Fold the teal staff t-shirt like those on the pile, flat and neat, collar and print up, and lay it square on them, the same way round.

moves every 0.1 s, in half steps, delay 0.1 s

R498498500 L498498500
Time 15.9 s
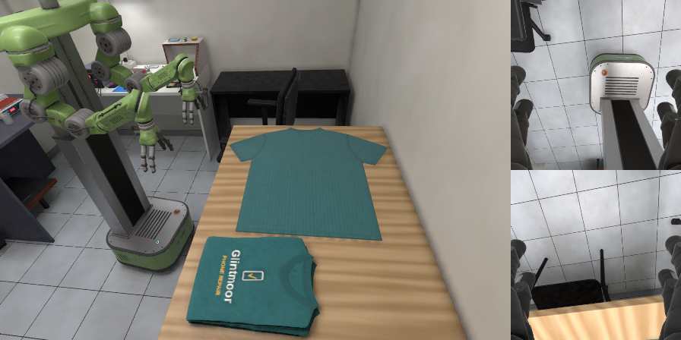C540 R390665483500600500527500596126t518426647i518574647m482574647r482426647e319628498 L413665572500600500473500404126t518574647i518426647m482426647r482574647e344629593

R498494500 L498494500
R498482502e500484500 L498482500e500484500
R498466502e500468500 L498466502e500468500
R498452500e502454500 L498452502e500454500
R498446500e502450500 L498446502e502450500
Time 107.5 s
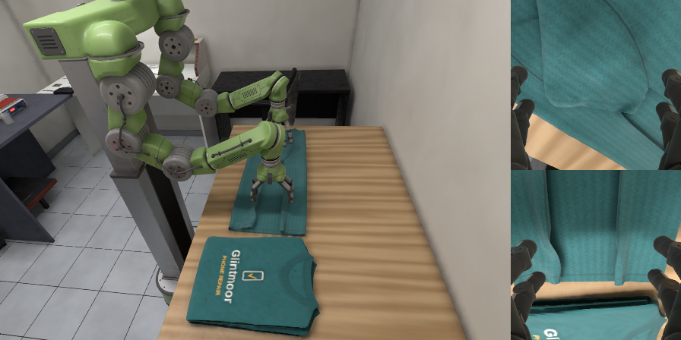C540 R505673431500600499599500487121t518431647i518568646m482569647r482432647e431632432 L516675528500600500556500417126t519572647i518426647m482426647r482574647e441630530

R497506546t500495500 L499506522502476500500t500502499
R497506544 L499506520502476498500
R495508544 L497506520500474498500
R496510542 L497506520500474500500
R496510540 L497506520500474500500
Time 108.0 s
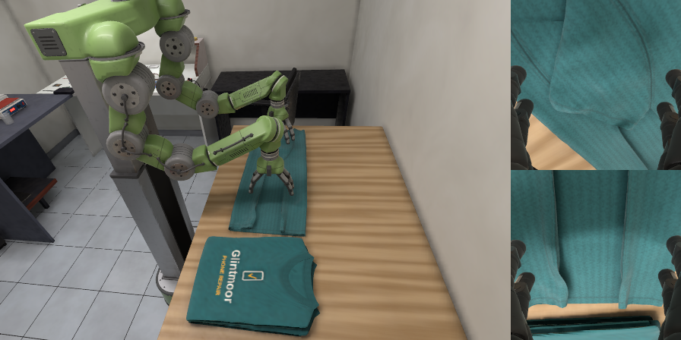C540 R504675443500600499599500487126t518426647i518574647m482574647r482426646e431634434 L516677534500600500574500433126t519574647i518426647m482426647r482574647e441632531

R496510540 L497508518500474500500
R497512536 L498510516500474500500
R497512532 L498510516500474500500
R498512528500502498500 L498510514500472500500
R496512526 L498510512500472500500
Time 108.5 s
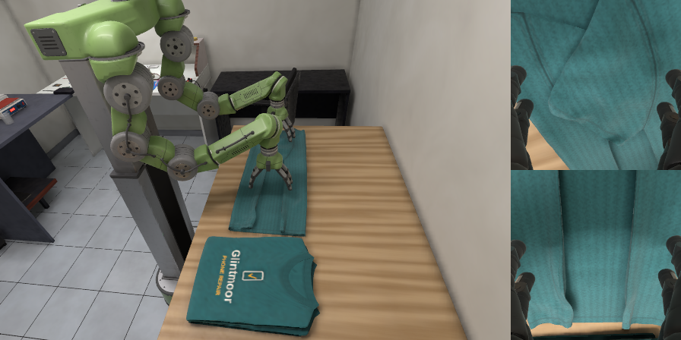C540 R504679452500600499599500486126t518426647i518574647m482574647r482426646e431636436 L516680539500600500588500453126t519574647i518426647m482426647r482574647e441634532

R497514522 L497510510502474500500
R497512518502500500500 L497510508502474498500
R498512514 L497510506500474498500
R497514510 L497512504500474500500
R497514506 L498510502500476500500
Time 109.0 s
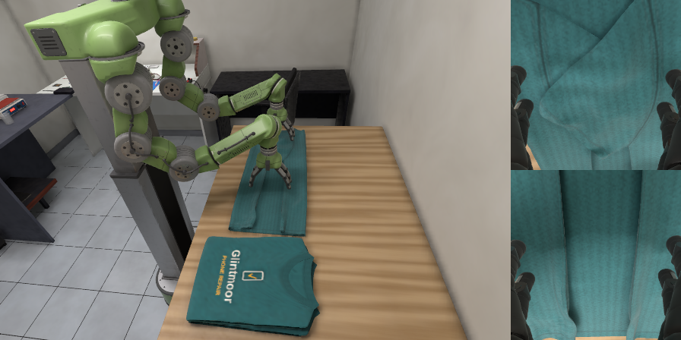C540 R504682457500600500599500486126t518426647i518574647m482574647r482426646e431638437 L516683541500600500597500476126t519574647i518426647m482426647r482574647e441637532

R498514502 L498512502500480500500
R498512500 L500512500500488500500
R498514500 L498512500
R498514500 L498514500
R498516500 L498516500
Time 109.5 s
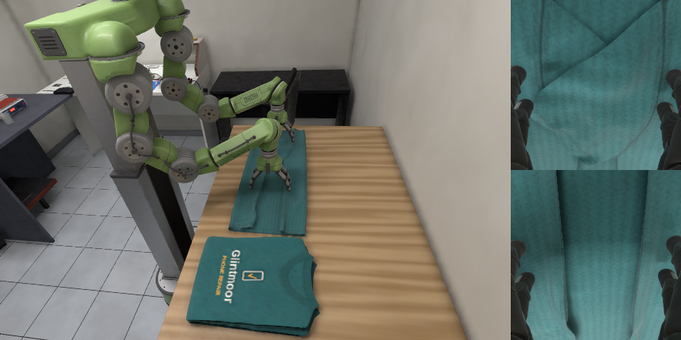C540 R504686457500600500599500486126t518426647i518574647m482574647r482426646e431640437 L516687541500600500599500486126t519574647i518426647m482426647r482574647e441638532

R498516500 L498516498
R498516500 L498514498
R498514500 L498514500
R498514500 L498514500
R498514498 L498514500
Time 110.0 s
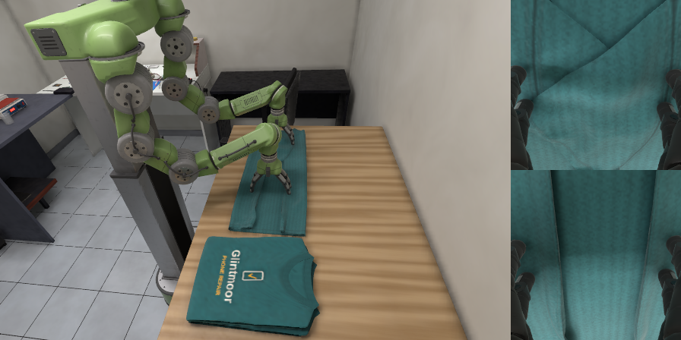C540 R504691457500600500599500486126t518426647i518574647m482574647r482426646e430641437 L516691541500600500599500486126t519574647i518426647m482426647r482574647e440640532

R498512498 L498512500
hold
R498502500
hold
Ri500499500
Rr500500501
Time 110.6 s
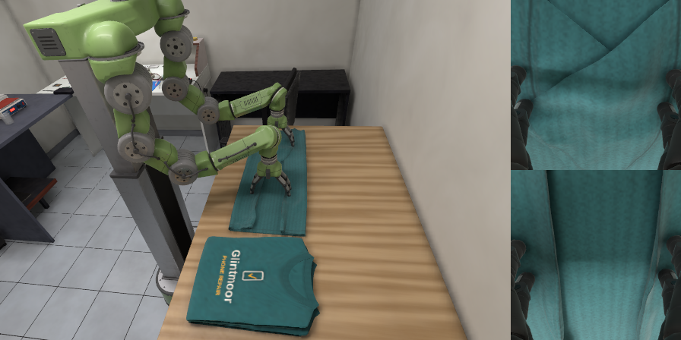C540 R504692457500600500599500486126t518426647i518574647m482574647r482426646e430642437 L516692541500600500599500486126t519574646i518426647m482426647r482574647e440640532

Rt501500500m500500499
Lt500501500
Li500500499
Rm500501500
Rt500501500 Lt499500500
hold
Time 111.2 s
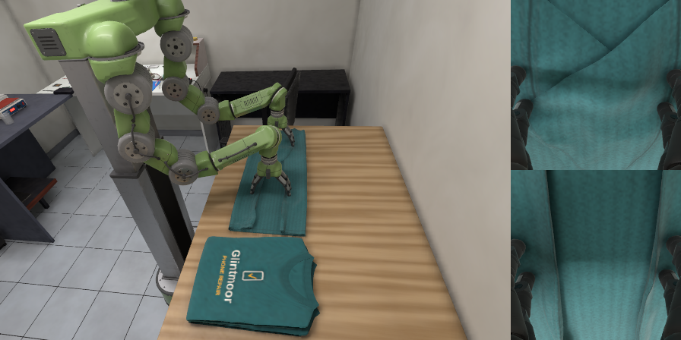C540 R504692457500600500599500486126t519426646i518574646m482575646r482426647e430642437 L516692541500600500599500486126t518574647i518426646m482426647r482574647e440640532

hold
R504502503500496500500r500500499 L493504503500498500500i500500501
R508502503500494500500 L489504506500494500500
R513500506500492498500m500499500 L486502510500492500500
R515500506500490498500 L484502510500490500500
R517500509500488500500 L482504511502488500500t501499501r500499501
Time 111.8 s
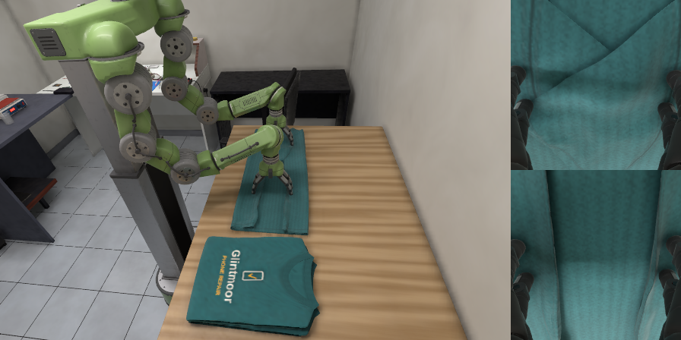C540 R507692458500600500600500491126t519426646i518574646m482574647r482425646e433641438 L514692543500600500600500491126t518575646i518426647m482426647r482575646e438640533

R517500509500488500500r500501501 L482504511502488500500
R519502509500488500500 L480502511500488500500r500498501
R521500509500488500500m500501500r500502501 L478502509500486500500t500499500
R519500507500486500500 L479504507500486500500
R519500507500486498500 L479504507500486500500
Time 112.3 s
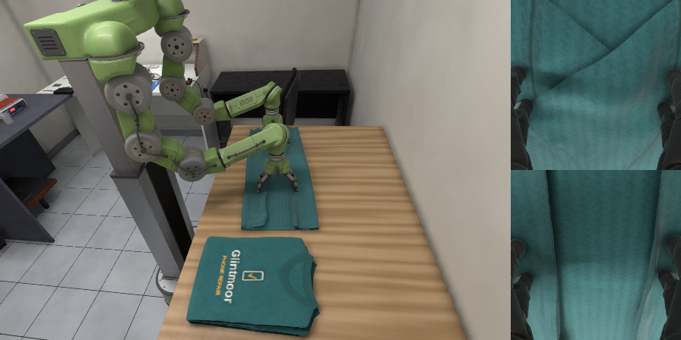C540 R512692461500600500600500503126t519426646i518574646m482574646r482426646e439640440 L510692545501600500600499503126t518574647i518426647m482426647r482574647e434641532

R519500507500488498500r500502501 L479504505500488502500
R517502507500488500500t499502501 L479504505500488502500
R517500505500488500500 L481504503500488500500m500499500
R516500504500490500500 L482502501502490500500r500497501
R514500502500490498500 L484502500502490500500
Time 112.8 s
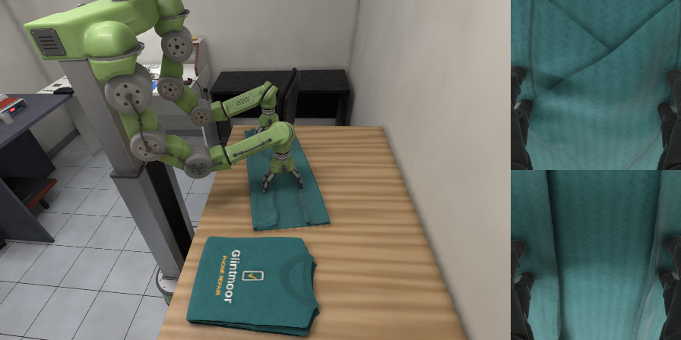C540 R517692462500600500599500513126t518426647i518574646m482574646r482426647e443638441 L506692546500600500599500513126t518574647i518426647m482425647r482574647e431641532

R510502502500492498500t500501501 L486504500500492500500i500499499
Ri500500501 L490504498m500501500r500498500
R502500500t501501501 L492504499500498502500
hold
Ri500499500r500502501 L498502500
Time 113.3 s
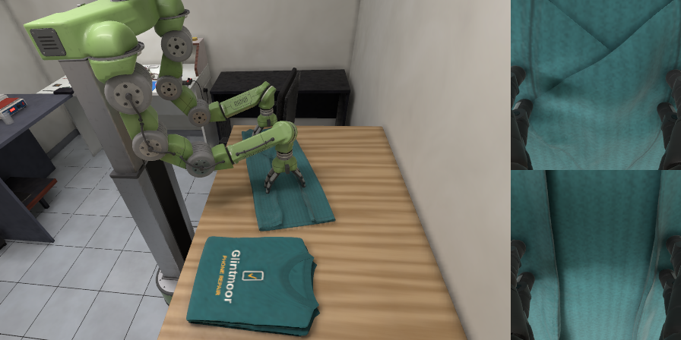C540 R519692463500600500599500517126t518426647i518574647m482574646r482426647e445638441 L504692546500600500599500517126t518574647i518426646m482426647r482574646e430642532

Rt500502500m500500501
Lr500498501
hold
Lm500501500
R500502498500498500500 L496502499i500500501
R504502499500496500500m500499499 L492502499500496500500
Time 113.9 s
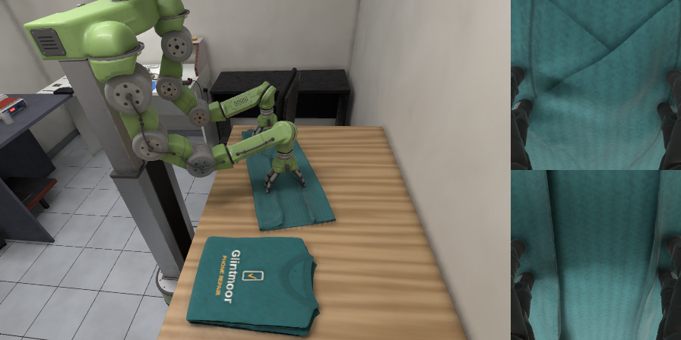C540 R519692463500600500599500517126t518426647i518574647m482574647r482426647e445638441 L504692546500600500599500517126t518574647i518425646m482426646r482574646e429642532

R510502502500494500500 L486502498500492500500
R512502502500490500500m500500499 L484502496500490500500
R514502502500488500500t500501500 L483504495500490500500r500498502
R516502500500490498500i500501499 L483504493500488500500
R516502500500490498500 L481502493500488502500
